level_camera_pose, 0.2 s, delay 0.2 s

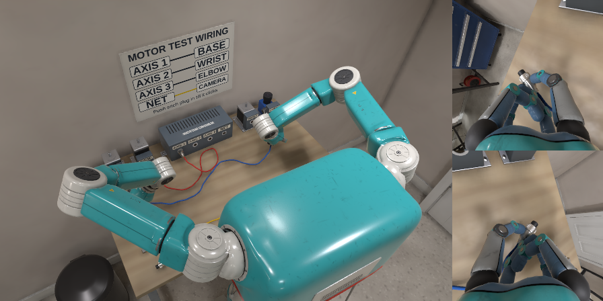R 220 983 906, 35 79 50, 83 -1 -56, 10, tips 0 -14 121, -17 0 77, 0 9 120, 11 0 99. L -313 996 598, -61 79 -9, -12 2 99, 9, tips 0 15 122, -17 0 77, 0 -8 119, 11 0 98. Base. Camera 1048, 1 76 65, 100 -2 0
R555746477535579550583499444010t500500500i500500500m500500500r500500500 L422749400439579491488502599009t500500500i500500500m500500500r500500500 B500500500

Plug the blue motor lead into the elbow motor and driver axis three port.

R540745470518580558595500470000t500507496i500500502m500488493r504500493 L420748404439579510518501598000t500492496i500500502m500511493r504500495
